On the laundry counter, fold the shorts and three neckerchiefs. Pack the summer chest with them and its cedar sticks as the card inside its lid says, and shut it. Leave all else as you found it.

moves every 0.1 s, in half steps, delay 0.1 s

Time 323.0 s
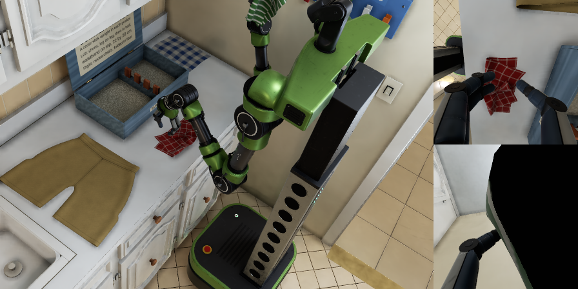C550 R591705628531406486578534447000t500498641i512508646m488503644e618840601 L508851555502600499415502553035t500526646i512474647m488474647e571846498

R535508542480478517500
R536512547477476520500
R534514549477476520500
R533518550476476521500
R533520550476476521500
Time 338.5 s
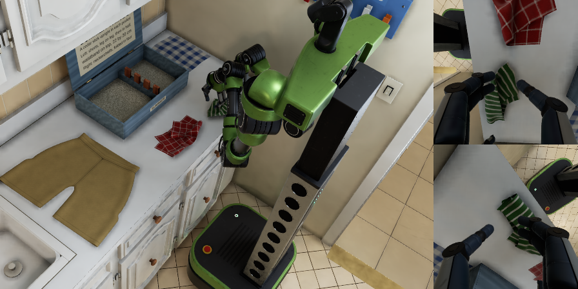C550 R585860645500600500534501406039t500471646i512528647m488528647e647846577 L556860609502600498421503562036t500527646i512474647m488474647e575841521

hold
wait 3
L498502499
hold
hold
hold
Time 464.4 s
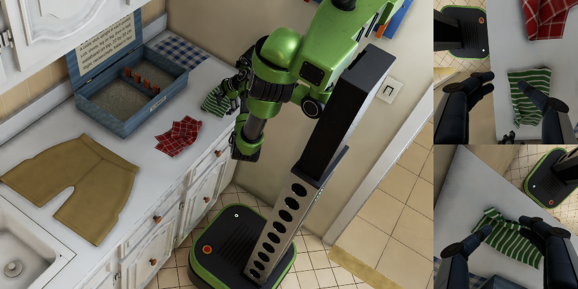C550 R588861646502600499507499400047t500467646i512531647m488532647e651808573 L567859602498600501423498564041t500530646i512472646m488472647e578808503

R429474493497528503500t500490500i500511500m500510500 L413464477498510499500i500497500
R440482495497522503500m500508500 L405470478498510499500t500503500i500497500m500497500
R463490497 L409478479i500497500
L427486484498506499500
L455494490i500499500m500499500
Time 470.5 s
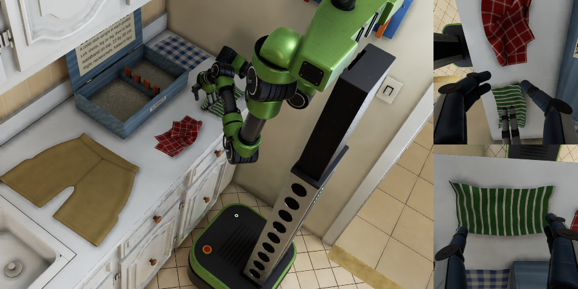C550 R569865639498600498456497410126t500425646i512574647m488574647e638808583 L544851597500600500428500570049t500534646i512467646m488467647e576808501

hold
R503510500501502498500
R504520498
R504536498501504498500
R506546500
R504552501503506500500
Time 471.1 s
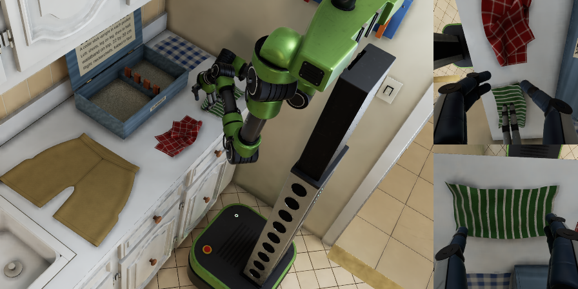C550 R570870639499600498454498411126t500425646i512574647m488574647e638808583 L544851597500600500428500570049t500534646i512467646m488467647e576808501

R506552500503506500500
R506544500
R504534498500504500500
R503520500
hold
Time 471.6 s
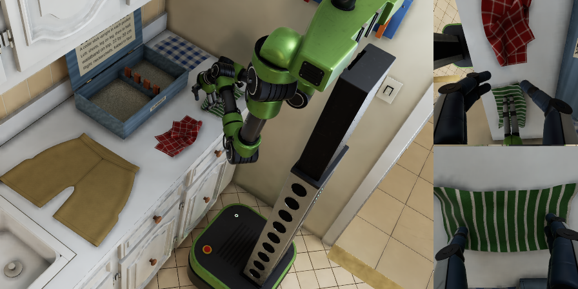C550 R571878639499600499451499413126t500425646i512574647m488574647e637808583 L544851597500600500428500570049t500534646i512467646m488467647e576808501

R501504498
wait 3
R501502498
hold
R501504498
R500504497500498500500
R497504497500494500500
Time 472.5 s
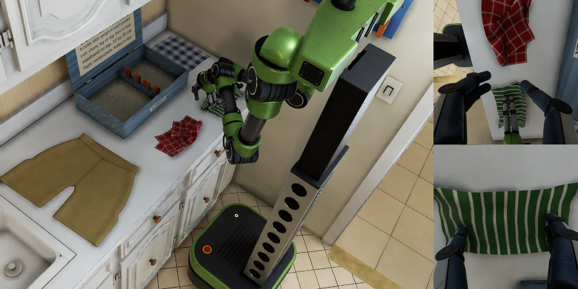C550 R571879639499600499451499413126t500425646i512574647m488574647e637808583 L544851597500600500428500570049t500534646i512467646m488467647e576808501

R495504496500486500500
R491504495502480501500
R489504491502476501500
R488504489500474500500
R488504489500472500500
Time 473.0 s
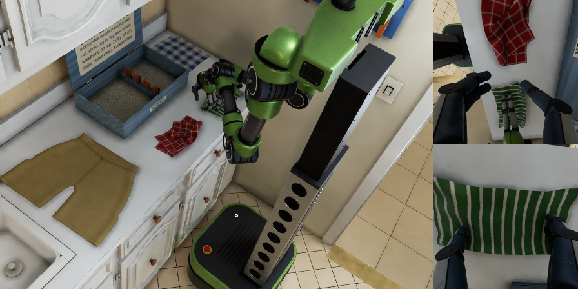C550 R569880638499600499464499407126t500425646i512574647m488574647e638808583 L544851597500600500428500570049t500534646i512467646m488467647e576808502

R488504492500472500500
R488504492500474500500
R488504492500474500500
R489504491500474500500
R489504491502472501500
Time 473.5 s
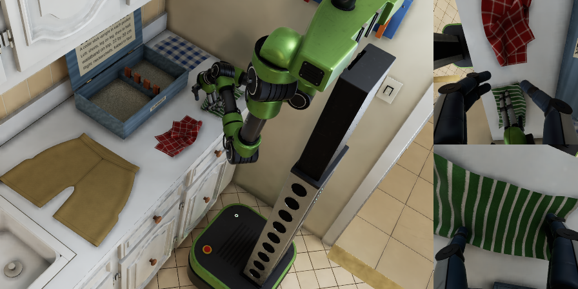C550 R566880636500600499484499401126t500425646i512574647m488574647e639808582 L544851597500600500428500570049t500534646i512467646m488467647e576808502

R488504489502472501500
R487504491500474500500
R488504492499474502500
R488504492499474502500t500501500
R489504491499472502500m500500499
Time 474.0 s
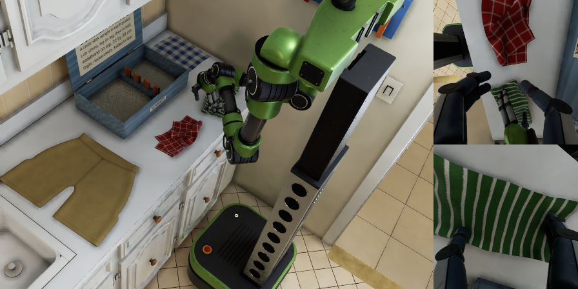C550 R563880634500600499505499400126t500424645i512574647m488574647e641808581 L544851597500600500428500570049t500534646i512467646m488467647e576808501

R488502489500472500500
R489502491500474500500
R488504492500474500500
R488504492500474500500
R487502491500472500500i500500499
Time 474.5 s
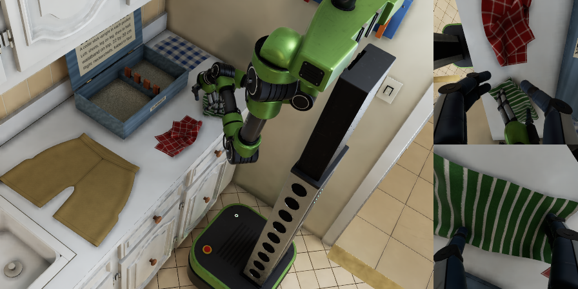C550 R560881633500600500525500403126t500424645i512574647m488574646e642808581 L544851597500600500428500570049t500534646i512467646m488467647e576808501

R488502489499472502500t500502500
R488504489499472502500i500499499
R488504492499474502500
R488502492500474500500t500501501i500500501
R489502491500474500500
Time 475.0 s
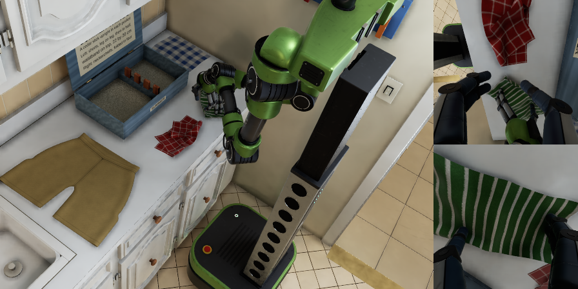C550 R557881631500600499544499410126t500425645i512574646m488574646e642808581 L544851597500600500428500570049t500534646i512467646m488467647e576808501

R488504489500472500500i500500501
R489504491500476500500
R492504493499480502500t500500501
R495504496499486502500
R497504497
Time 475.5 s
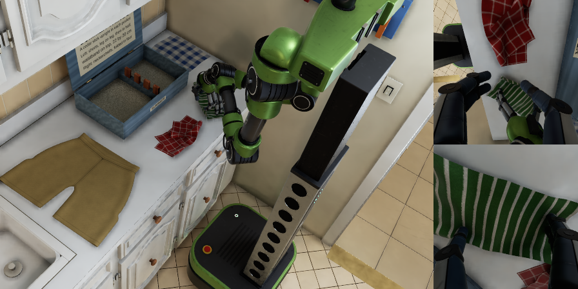C550 R555881629500600500559500419126t500424646i512574647m488574646e643808580 L544851597500600500428500570049t500534646i512467646m488467647e576808501

Ri500499500
Rt500502500
R501504498498500499500
hold
Rt500502500
R501502498i500498501m500498501 Lt500501500i500499500m500499500
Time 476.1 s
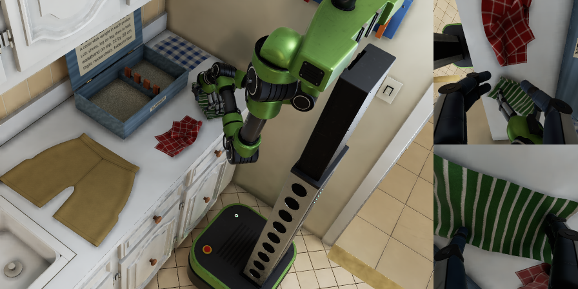C550 R555881629500600499560500420126t500424645i512574646m488574646e643808581 L544851597500600500428500570049t500534646i512467646m488467647e576808501

R501496498i500498500m500499500 L499502504500502500500
R501488498t500503500m500498500 L497506513500506500500t500502500i500498500m500498500
R501478498t500510503i500493502m500492502 L492508522500510500500i500499500
R502472501t500519505i500486504m500485504 L491510529500512500500t500502500i500498500m500498500
R500470500t500528505i500478505m500478505 L489512533500514500500
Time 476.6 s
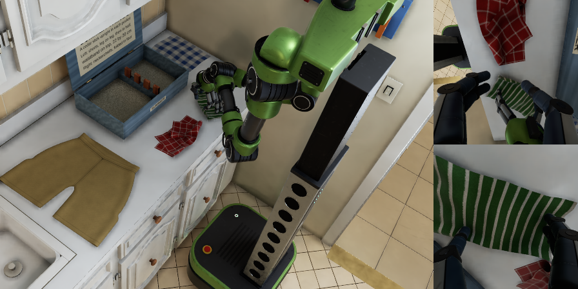C550 R555877629500600499560499420115t500434648i512567648m488567648e643808580 L542852600500600500432501573053t500535646i512466646m488466647e575807504

R500474500t500498498i500499499m500500499 L489514533498514499500t500502500i500498500m500498500
R501480498500502500500i500508497m500507497 L491514535498514499500
R503486500500506500500t500494498i500505498m500504498 L492514533498514499500t500502500i500498500m500498500
R506490502500508500500t500496498i500502498m500502498 L495514533500514500500
R509494505500510500500t500501499m500499499 L498514533500514500500t500502500i500498500m500498500
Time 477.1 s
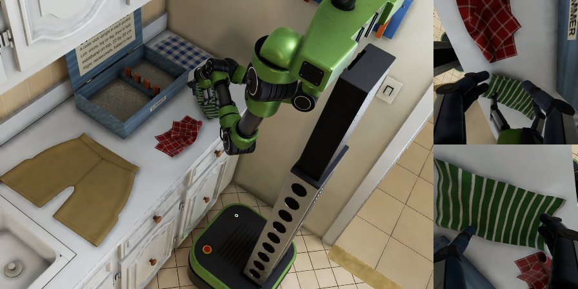C550 R555873629500600499558499418107t500438647i512563648m488562648e644808580 L540855608501600498440502580057t500538646i512464646m488464647e572806512

R513494509498512499500t500500498i500500498m500499498 L499516531500514500500
R518494510498512499500t500502499i500498499m500498499 L501516533501514498500
R519494511500512500500t500503499i500497499m500496499 L504516532501514498500
R521496513500512500500t500504500i500495500m500495500 L505516534501512498500
R521496513498512499500t500504500i500495500m500495500 L507516535500510500500
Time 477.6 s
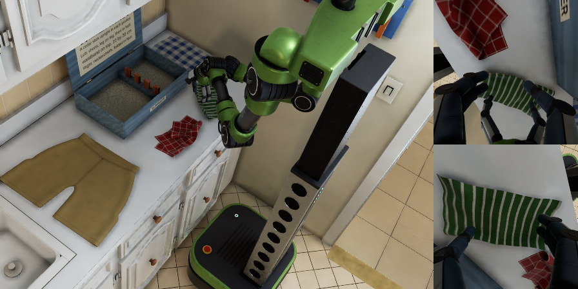C550 R559871632500600498550499413101t500440645i512560647m488558646e645808580 L540858615502600498449503586059t500539646i512463646m488462647e571804518

R522498514500510497500t500504501 L508518536500510500500
R524498513500510497500t500513501i500491501m500490501 L510518540501510498500
R524498513500510500500t500505500i500495500m500494500 L511518539501510498500
R521498513500512500500t500503499i500495500 L510518538501510498500
R519498511500512500500t500501500m500498500 L512520535503510500500
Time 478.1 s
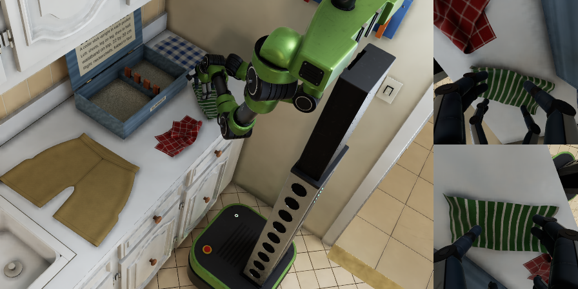C550 R563870635501600498543497410084t500449646i512552647m488550647e646808579 L542862624502600498456503590059t500539646i512463646m488462647e569801526

R516498509501512498500t500511500i500491500m500491500 L511522530501510498500
R513500506498510499500t500505500i500495500m500495500 L512522526501508498500
R509500505498510499500i500495500 L508524521501508498500
R506502502498508499500t500505499i500495500m500495500 L508526515502508501500
R503510500500506500500t500514498i500489499m500489499 L508530509
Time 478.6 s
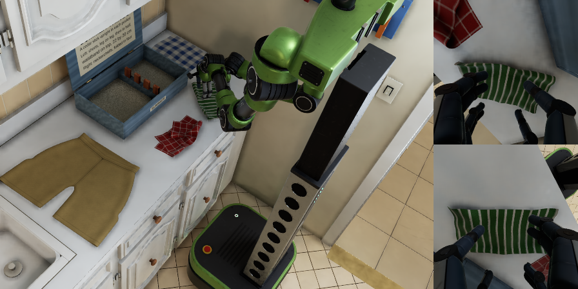C550 R566870637501600497535496407072t500455646i512545647m488544647e646808579 L544867630503600498462503592059t500539646i512463646m488462647e569799531

R501518498t500504500i500495500m500495500 L509534505
R501528498t500503500i500497500m500497500 L507538504
R501532498t500497500i500499500 L507538501
R501532498t500499500i500499500 L506534500
R501526498 L505528497
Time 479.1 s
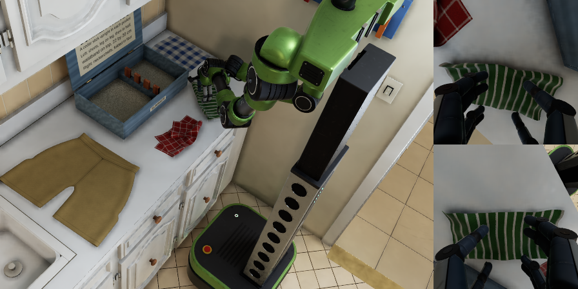C550 R566875637501600497534497406059t500461645i512538646m488538646e645808579 L546874631502600498463503593059t500539646i512463646m488462647e569798534

hold
hold
R501502498
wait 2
R498506499 L497508497
R495510496 L495514496
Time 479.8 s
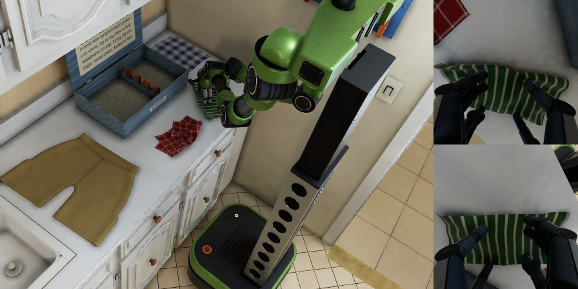C550 R566877637501600497534497406059t500461645i512538646m488538646e645808579 L546876631502600498463502593059t500539646i512463646m488462647e569798534

R494514495 L494516498
R495514496 L494516498
R497510497
hold
hold
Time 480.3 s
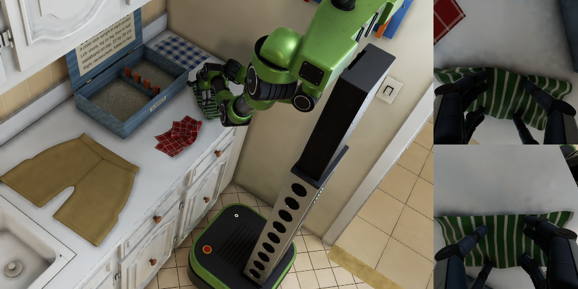C550 R565880637501600497534497406059t500461645i512538646m488538646e644808580 L545879631502600498463503593059t500539646i512463646m488462647e568797535

hold
L501504498
R501504498 L501506498
R501506498 L501508498
R501508498 L501508498
R501508498 L501510498
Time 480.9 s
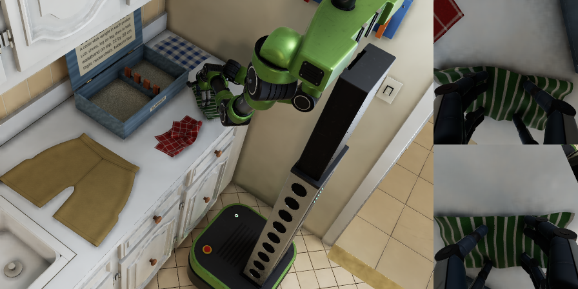C550 R565880637501600497534497406059t500461645i512538646m488538646e644808580 L545880631502600498463502593059t500539646i512463646m488462647e568797535

R501508498 L501510498
Rt500502500i500498500m500498500 L503514497t500498500i500502500m500502500
Rt500505500i500496500m500496500 L501512496498500499500t500494500i500505500m500505500
Rt500508499i500493499m500494499 Lt500492499i500507499m500507499
Rt500509499m500494499 L501510496t500492499
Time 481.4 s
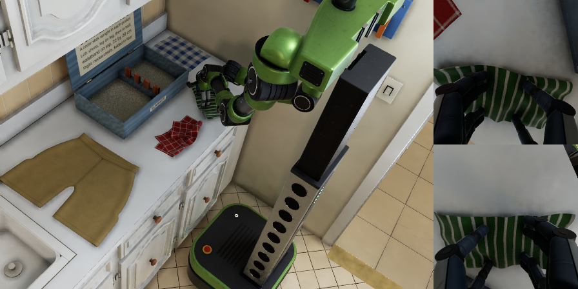C550 R565880637501600498534498406054t500464645i512535646m488535646e644808580 L545880631502600499463501593053t500535645i512466646m488466646e568797536

Rt500508499i500494499m500494499 Lt500492499i500506499m500506499
Rt500506500i500496500 Lt500495500i500504500m500504500
Rt500506500i500495500m500495500 Lt500495500i500504500m500504500
Rt500504500m500497500 Lt500498500
R501506496t500505500i500495500m500496500 L502510494t500496500i500503500m500504500
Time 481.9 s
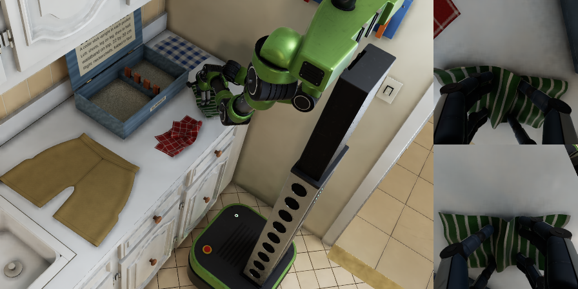C550 R565881637501600497534497406037t500472644i512528646m488527645e644808580 L545880631502600499463502593039t500528644i512472645m488472646e568797536

Rt500503500i500497500 Lt500498500m500502500
R501508498t500502500 Lt500499501i500501501
R501508498t500501501m500499501
Rt500500501i500500501m500500501 Lt500499501i500501501
R503506497t500498501i500501501m500501501 L502512494
Rt500499501i500500501m500500501 Lt500496500i500503500m500503500
Rt500503500i500497500m500497500 Lt500494499i500505499m500505500
Rt500506499i500495499m500495499 L501510493t500494499
Rt500507499m500495499 L501510493t500495499i500505499m500504499
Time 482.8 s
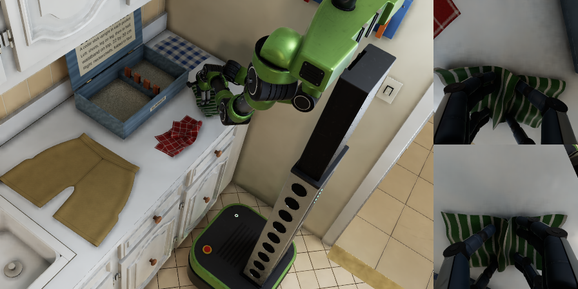C550 R565880637501600497534497406030t500476644i512524646m488524646e644808580 L545881631502600499463502593028t500522644i512477645m488477646e568796536

Rt500506499i500496499m500495499 Lt500496500i500505500m500504500
Rt500505499i500496499m500496499 Lt500496500
Ri500496500m500496500 L502510494i500504500m500503500
Rt500503500m500497500 Lt500497500i500504500m500504500
Rt500503500i500497500m500497500 Lt500497500i500504500
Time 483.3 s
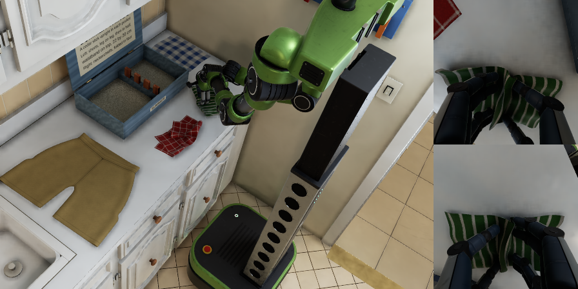C550 R565881637501600497534497406017t500483643i512518645m488518645e644808580 L545881631502600499463502593019t500518644i512481645m488483645e568796536

R500506500t500503500 L501510496i500504500
Rt500503500i500497500m500497500 Lt500497499i500505499m500503499
Rt500503500m500497500 Lt500496499
Ri500497500
R501508498t500503500m500497500 Li500503500
Ri500497500m500497500 Li500503500m500502500
R501506498 L501510496
Rt500503499i500498500m500497500 Lt500499500
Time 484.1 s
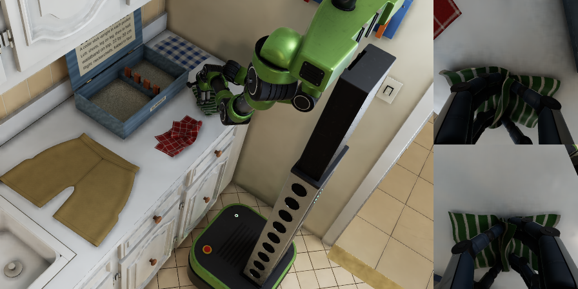C550 R565881637501600497534497406009t500487643i512513645m488514645e644808580 L545881631502600498463502593011t500514643i512485644m488486645e568796536

Ri500498500m500497500
Lm500501500
Rt500502500i500498500m500497500 Lt500499500i500502500
R501508498 L501512496
hold
Rt500502500i500498500m500498500 L501510496t500499500m500501500
R503506500
hold
Rt500502500i500498500m500497500
hold
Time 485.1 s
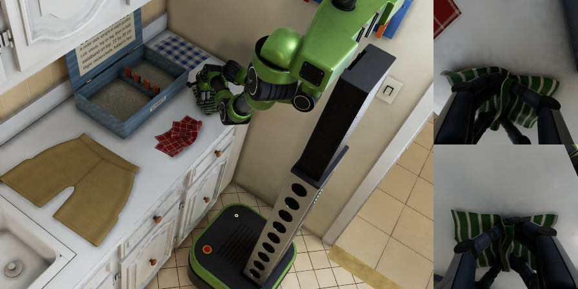C550 R565881637501600497534497406002t500491643i512511645m488510645e644808580 L545881631502600498463502593009t500513643i512486644m488487645e568796536

Rm500497499
Rt500503499i500497499m500497499
Lt500499500
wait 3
R501506498t500508497i500494498m500493498 Lt500493498i500506499m500505499
R501504498t500515493i500488495m500487495 L501508496t500486494i500512496m500511496
R501502498t500517491i500486494m500486494 L501506496t500485493i500514495m500513495
R501498498m500486493 L501500496t500487494i500513496m500512496
R503492497 L500494494m500511496
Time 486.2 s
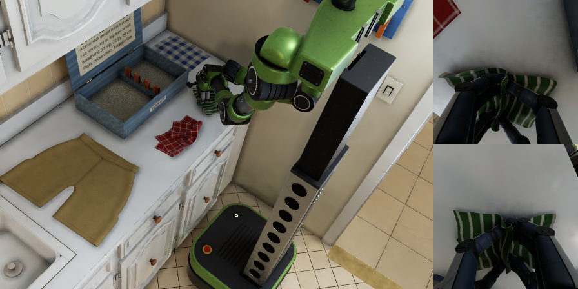C550 R565880637501600497534497406000t500492643i512508644m488509645e644808580 L545881631502600498463503593000t500507641i512491643m488491644e568796536

R503484497 L500486494
R503474497 L500474497t500487494i500511495m500511495
R501464498 L501464498m500512495
R501460498 L500458500i500512495
R501458498 L500456497
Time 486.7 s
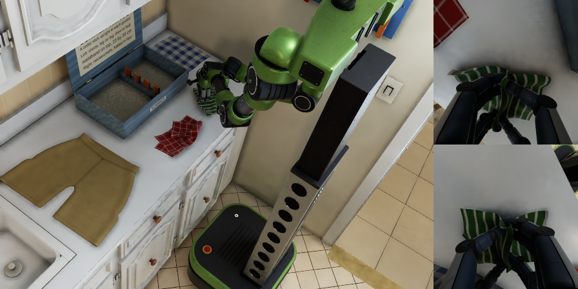C550 R565874637501600497534497406000t500493643i512508644m488509645e645808579 L545875631502600498463503593000t500507641i512492644m488492644e568798534

R501458498501500498500 L500456497t500486494
R501458498 L500456497
R501458498 L500456500t500486493
R501458498 L500458500i500513494m500513494
R504458498 L501458498
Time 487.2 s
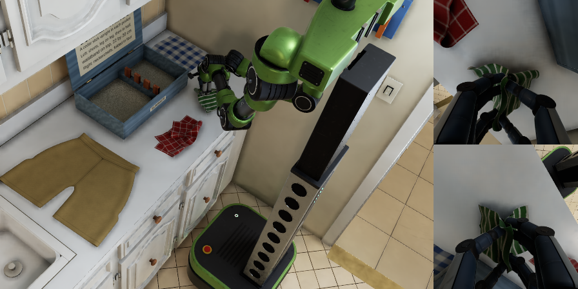C550 R565865637501600497534497406000t500493643i512508644m488509645e645808579 L545865631502600498463503593000t500506642i512491645m488491645e569799532

R501456498 L501458498
R501456498 L501456498
R501458498 L500458497
R501466498 L500464497
R501474498 L500474497
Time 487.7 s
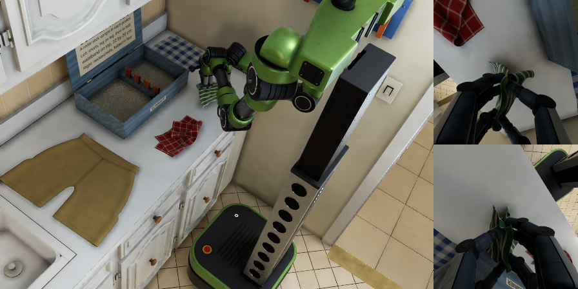C550 R565855637501600498534497406000t500493643i512508644m488509645e645808579 L545855631502600498463503593000t500506642i512491645m488491645e569799531

R501486498 L500484500
R501494498
hold
hold
L500502497
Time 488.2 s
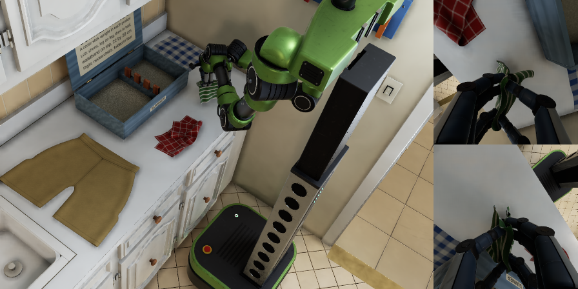C550 R565853637502600497534497406000t500493643i512508644m488509645e644808580 L545853631503600498463503593000t500506642i512491645m488491645e569799531

hold
hold
hold
hold
hold
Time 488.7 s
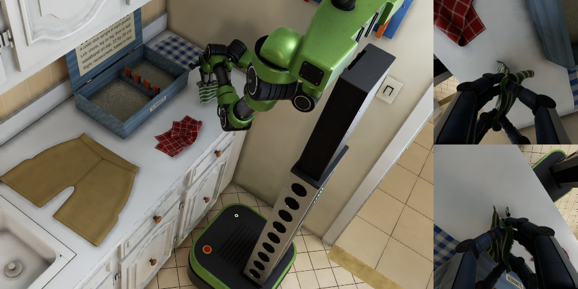C550 R565853637502600497534497406000t500493643i512508644m488509645e644808580 L545853631503600498463503593000t500506642i512491645m488491645e569799531

hold
hold
hold
R501498498 L500498497501500498500
R500486497502500501500 L498486496503498500500
R497470497504498501500 L497470495503496500500
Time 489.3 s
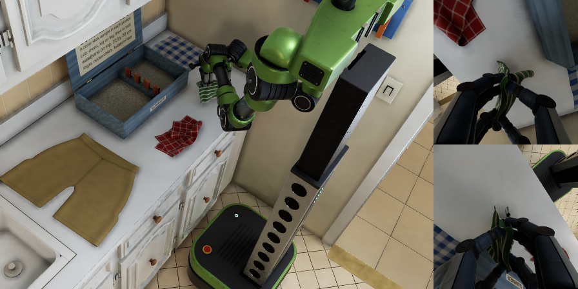C550 R565852637501600498534497406000t500493643i512508644m488509645e644808580 L545853631503600499463502593000t500506642i512491645m488491645e569799531

R490448496506494502500 L491448492506494500500
R484434497507492504500 L485434490508494499500
R477428499507492504500 L479428490510492501500
R473430500509492502500 L475430492510492501500
R469438502509492502500 L471438491509492502500
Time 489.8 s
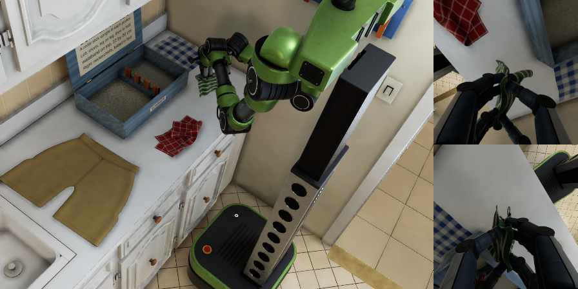C550 R561839637499600503539503408000t500492643i512508644m488509645e641808581 L541839629503600505458497591000t500506642i512491645m488491645e568800528

R465444504510490504500 L470446492509490502500
R461450505509488505500 L464452492510488504500
R454454507510486506500 L460454494512484505500
R445458511512484508500 L451458495512482505500
R438462513512482508500 L446460498512482505500
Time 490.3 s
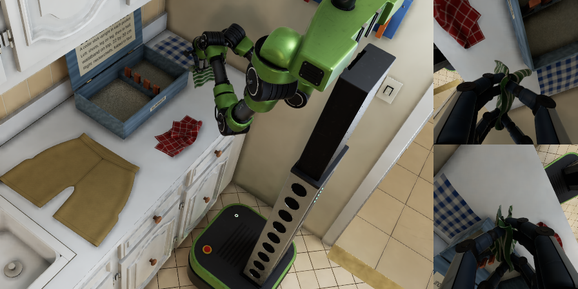C550 R551827638495599510547511412000t500492643i512508644m488509645e634808584 L533828628499599513449488585000t500506642i512491645m488491645e567800527

R433466516512482508500 L441466501512482508500
R428470519512482508500 L438470504512480508500
R428478522512482508500 L437478506512480508500
R428484522512482508500 L437484508513482506500
R429492523512484508500 L438492513510484506500
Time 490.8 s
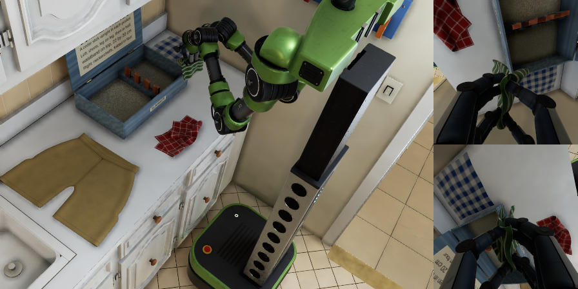C550 R535821643488598517558521421000t500493643i512508644m488509645e624806588 L519822630492597521438478576000t500506642i512492645m488492645e564800528

R431496524509488508500 L439496515510488506500
R431500527509490508500 L436498518508490507500
R431502530508492507500 L436500518508492507500
R430502532508492507500 L435500523508492507500
R428502533508492507500 L435502526509492505500
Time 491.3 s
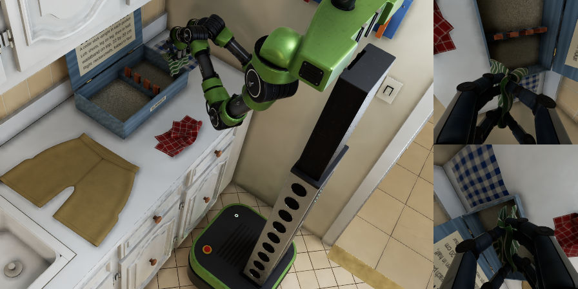C550 R519820649482596522563529428000t500493643i512507644m488509645e614803592 L504821634486596526434471569000t500506642i512492645m488492644e559797532

R431502536506492508500 L435500528509490505500
R432502539506492508500 L437502533509492505500
R435502541 L437500535506494505500
R435502541503496503500 L439502537503496503500
R436504542 L437502538503496500500
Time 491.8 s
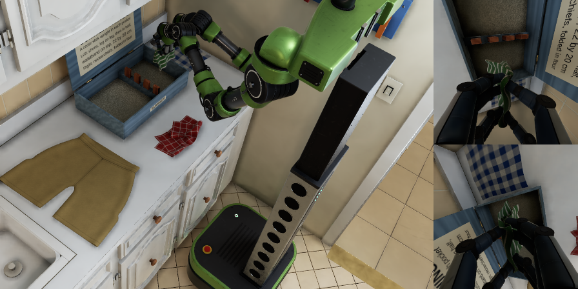C550 R503821658477594525565534432000t500493643i512507644m488509645e603798598 L490821642482594530431466564000t500506642i512492645m488492644e552791539

R435506544502498501500 L437504538
R436506545 L436504540
R438506544 L440504541501498498500
R449504537499498502500 L448504535
R461504530 L461504527
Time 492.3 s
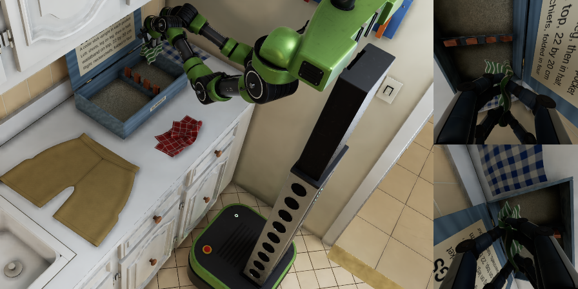C550 R489822667477594525566534433000t500493643i512507644m488509645e591789605 L476822651482594530429467562000t500506642i512492645m488492644e543780549

R479504518 L478502516502498501500
R493502508502500501500
hold
hold
hold
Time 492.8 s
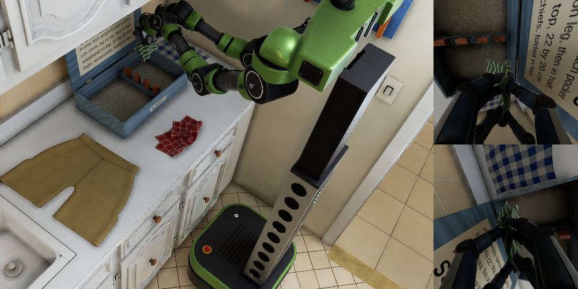C550 R486822669476594525566534433000t500493643i512507644m488509645e589787607 L473822653481593530429466562000t500506642i512492645m488492645e541776552

hold
hold
hold
hold
hold
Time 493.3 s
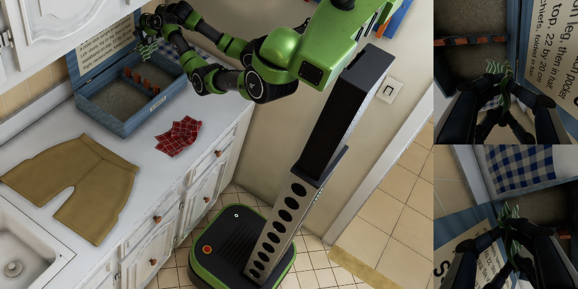C550 R486822670476594525566534433000t500493643i512507644m488509645e589787607 L473822653481593530429466562000t500506642i512492645m488492645e541776552

hold
hold
hold
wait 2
R501506498 L503504497
R501518498e499514502 L500516497e497516500
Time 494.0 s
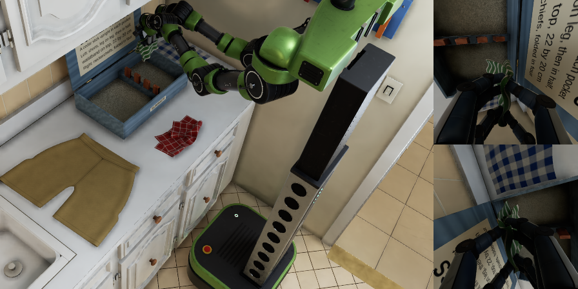C550 R486822670476594525566534433000t500493643i512507644m488509645e589787607 L473822653481593530429466562000t500506642i512492645m488492645e541776552

R501534498e499532502 L500534497e497534500
R501550498e499548502 L500552497e497548500
R500562500e499552502 L501562498e499552502
R503564500e499552502 L501562498e499552502
R503558500e499552502 L503556497e500552500
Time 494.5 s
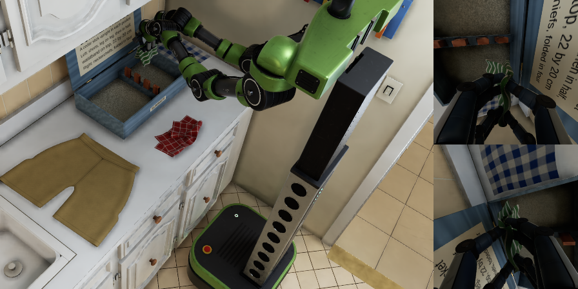C550 R486833670476594525566534433000t500493643i512507644m488509645e589796607 L473833653481594530429466562000t500506642i512492645m488492645e541786552

R504552498e499550502 L503552497e500550500
R501550498e499548502 L503550497e499548502
R501548498e499548502 L501548498e499548502
R501548498e499548502 L500548497e497550500
R503550500e499550502 L500550497e497550500
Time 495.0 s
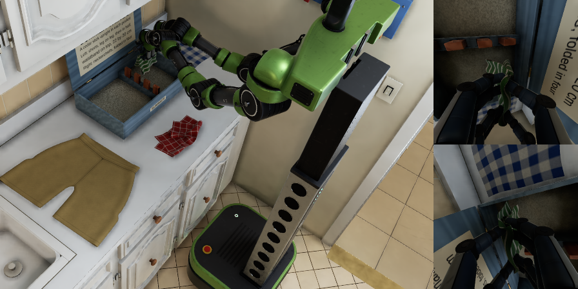C550 R486844670476594525566534433000t500493643i512507644m488509645e589807606 L473844653481593530429466562000t500506642i512492645m488492644e541797552

R503546500e499550502 L501546498e497550500
R503536500e497546503 L501534498e499546502
L501518498
R501506498
hold
